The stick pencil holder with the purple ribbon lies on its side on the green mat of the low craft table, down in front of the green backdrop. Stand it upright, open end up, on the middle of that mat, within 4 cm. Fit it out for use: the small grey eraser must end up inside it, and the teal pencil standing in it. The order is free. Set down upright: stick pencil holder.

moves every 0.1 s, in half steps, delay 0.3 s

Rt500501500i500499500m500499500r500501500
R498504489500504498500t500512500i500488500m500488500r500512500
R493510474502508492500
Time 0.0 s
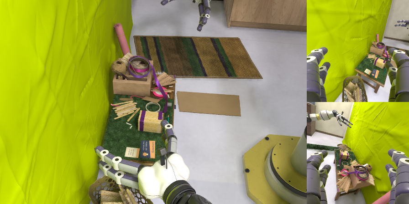C544 R551717641451515414417461540202t529383735i529616735m471616735r471384735e708685706 L498714415450522584586501551202t529617735i529383734m471383734r471617734e643752335

R488516454503514486500t500510499i500490499m500490499r500510499
R483522439504520480500t500506499
R485520439504520482500t500505500i500496500m500496500r500504500
R489514457505514489500t500498501i500493501m500493501r500507501
R494512472504510491500t500508503i500477503m500477503r500523503
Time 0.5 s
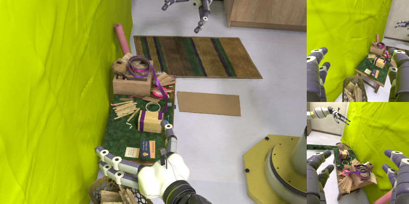C544 R548721632445521419418469548178t529398734i529602734m471602734r471398734e710683707 L498714415450522584586501551202t529617735i529383734m471383734r471617734e643752335

R493510474502508492500t500502501i500495501m500495501r500505501
R494508472502508492500t500513501i500486502m500486502r500514502
R494508472504508493500t500497498i500512498m500512498r500488498e489466504
R494506472504508493500e482444506
R491508474502508490500e478436505
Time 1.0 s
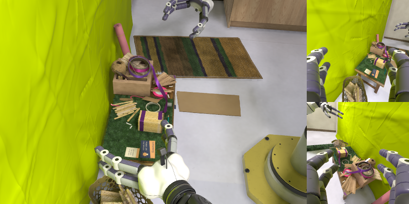C544 R545724623440527425420475555159t529404736i529588737m471588737r471412737e710680707 L498714416450522584586501551202t529617735i529383734m471383734r471617734e642752335

R493514474502508490500e475438503
R491508474504508491500e473436500
R494510472504508491500e470438497
R492510472504508491500e464438494
R492512470504508491500e461436491
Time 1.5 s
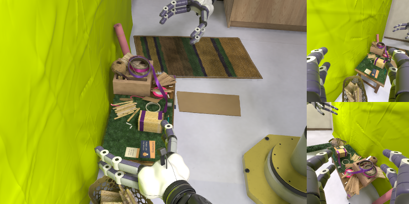C544 R542727615436533431424481562171t529401735i529598735m471598735r471402735e704665708 L498714416450522584586501551202t529617735i529383734m471383734r471617734e642752335

R488512461505510487500e452422487
R488514454505514485500e439420478
R486516452505514485500e430416472
R482518441506516481500
R477530425508522475500
